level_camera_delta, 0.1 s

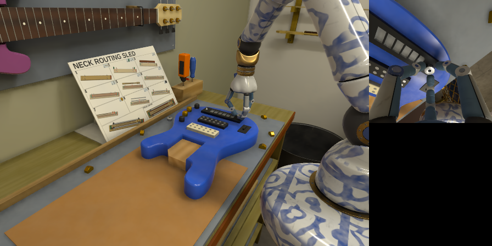R 216 376 824, 1 100 -1, 91 -2 -42, 25, tips 0 -20 145, 17 11 146, -19 11 145. Base. Camera 459, 1 45 89, 100 -3 0

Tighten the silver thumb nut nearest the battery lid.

R500500499499446501503t500498501i502501500m499500501 B500500500
